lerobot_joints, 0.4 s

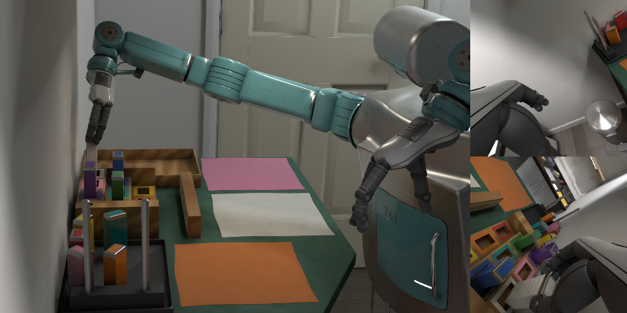R joints 117 56 -72 33 114 -97 -93, 611 -516 962, 26 -1 -96, 30 95 7, 33, tips 15 22 124, 21 70 126, 4 71 125. L joints 148 62 -80 134 100 -98 73, 418 221 1043, 0 0 -100, -100 0 0, 96, tips 15 12 123, 21 -106 124, 4 -106 125. Torso joints 133. Base. Camera 1034 893 1416, -45 -83 -32, -88 47 4
{"right_j1.pos": 117.2, "right_j2.pos": 56.5, "right_j3.pos": -72.0, "right_j4.pos": 33.0, "right_j5.pos": 113.6, "right_j6.pos": -97.3, "right_j7.pos": -92.9, "right_grip.pos": 35, "right_thumb_x.pos": 15.4, "right_thumb_y.pos": 22.5, "right_thumb_z.pos": 124.2, "right_index_x.pos": 21.3, "right_index_y.pos": 70.3, "right_index_z.pos": 125.5, "right_middle_x.pos": 4.1, "right_middle_y.pos": 71.1, "right_middle_z.pos": 124.9, "left_j1.pos": 147.6, "left_j2.pos": 61.5, "left_j3.pos": -80.2, "left_j4.pos": 134.2, "left_j5.pos": 99.7, "left_j6.pos": -97.9, "left_j7.pos": 73.4, "left_grip.pos": 100, "left_thumb_x.pos": 15.2, "left_thumb_y.pos": 12.0, "left_thumb_z.pos": 123.1, "left_index_x.pos": 21.2, "left_index_y.pos": -105.7, "left_index_z.pos": 124.2, "left_middle_x.pos": 4.1, "left_middle_y.pos": -106.2, "left_middle_z.pos": 125.3, "t1.pos": 133.2, "forward.pos": 0.0, "left.pos": 0.0, "turn_left.pos": 0.0}

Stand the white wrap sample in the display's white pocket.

{"right_j1.pos": 116.3, "right_j2.pos": 57.3, "right_j3.pos": -72.3, "right_j4.pos": 35.4, "right_j5.pos": 113.0, "right_j6.pos": -96.2, "right_j7.pos": -89.5, "right_grip.pos": 19, "right_thumb_x.pos": 16.3, "right_thumb_y.pos": 35.8, "right_thumb_z.pos": 121.2, "right_index_x.pos": 20.4, "right_index_y.pos": 61.3, "right_index_z.pos": 123.8, "right_middle_x.pos": 4.1, "right_middle_y.pos": 66.6, "right_middle_z.pos": 123.5, "left_j1.pos": 147.6, "left_j2.pos": 61.5, "left_j3.pos": -80.2, "left_j4.pos": 134.2, "left_j5.pos": 99.7, "left_j6.pos": -97.9, "left_j7.pos": 73.4, "left_grip.pos": 100, "left_thumb_x.pos": 15.2, "left_thumb_y.pos": 12.0, "left_thumb_z.pos": 123.1, "left_index_x.pos": 21.2, "left_index_y.pos": -105.7, "left_index_z.pos": 124.2, "left_middle_x.pos": 4.1, "left_middle_y.pos": -106.2, "left_middle_z.pos": 125.3, "t1.pos": 133.3, "forward.pos": 0.0, "left.pos": 0.0, "turn_left.pos": 0.0}
